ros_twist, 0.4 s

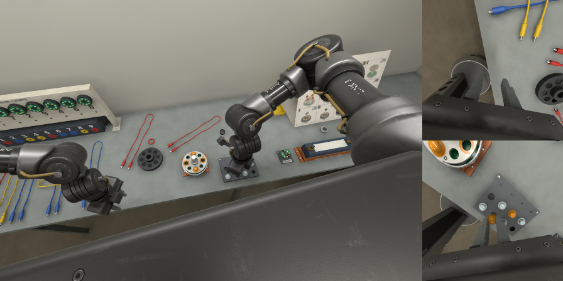R 335 -180 876, 0 0 -100, 75 -66 0, 16. L 328 270 873, 0 0 -100, 89 -45 0, 38. Base. Head -15 60. Camera 114 -18 1543, 48 -13 -87, -26 -97 0

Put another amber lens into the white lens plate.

right_twist: {linear: {x: 0.101, y: 0.134, z: 0.022}, angular: {x: 0.00, y: 0.00, z: 0.67}}
right_gripper: {position: 0.012}
left_twist: {linear: {x: 0.000, y: 0.000, z: 0.000}, angular: {x: 0.00, y: 0.00, z: 0.00}}
left_gripper: {position: 0.038}
cmd_vel: {linear: {x: 0.000, y: 0.000}, angular: {z: 0.000}}
head: {pan: 0.00, tilt: 0.00}
